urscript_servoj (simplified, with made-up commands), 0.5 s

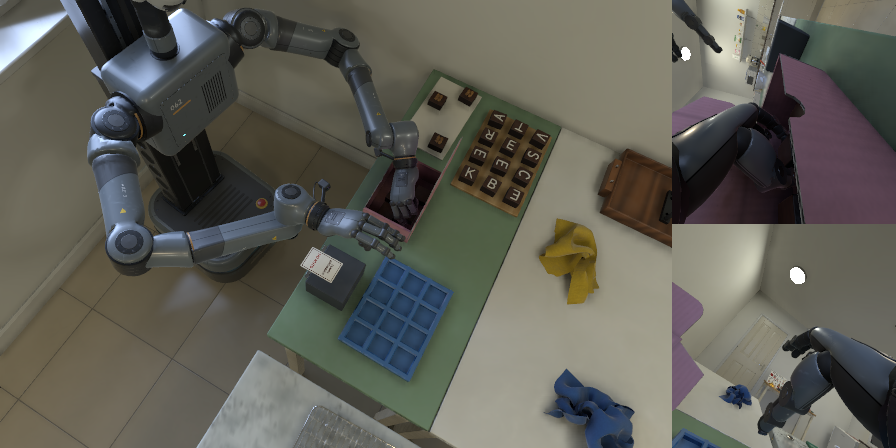R joints 73 55 -77 101 -21 -54 109, 722 -43 245, 85 14 -50, 50 7 86, 96, tips 17 -13 122, 29 106 123, 6 107 125, -18 107 121. L joints 41 56 -40 97 74 -38 -45, 703 172 24, 57 -2 -82, -27 94 -20, 24, tips 16 -15 123, 25 -68 124, 6 -44 67, -13 -42 60. Torso joints 477. Base. Camera 847 -447 1197, -22 36 -91, 79 61 5
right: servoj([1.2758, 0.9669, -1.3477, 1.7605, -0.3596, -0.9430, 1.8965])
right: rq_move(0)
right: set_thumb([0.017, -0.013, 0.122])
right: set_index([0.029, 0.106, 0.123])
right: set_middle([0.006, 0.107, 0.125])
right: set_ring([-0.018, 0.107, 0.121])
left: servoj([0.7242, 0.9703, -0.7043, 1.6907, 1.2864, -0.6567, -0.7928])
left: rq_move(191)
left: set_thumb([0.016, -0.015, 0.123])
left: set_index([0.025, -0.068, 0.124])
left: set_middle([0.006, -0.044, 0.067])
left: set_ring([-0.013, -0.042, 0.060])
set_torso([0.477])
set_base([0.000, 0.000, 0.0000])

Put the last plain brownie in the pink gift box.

right: servoj([1.2856, 0.9253, -1.3483, 1.7431, -0.3500, -0.9641, 1.8786])
right: set_index([0.029, 0.106, 0.124])
left: servoj([0.7297, 0.9736, -0.7001, 1.6903, 1.2960, -0.6646, -0.7933])
left: rq_move(192)
left: set_ring([-0.013, -0.042, 0.059])
set_base([0.000, 0.000, 0.0001])
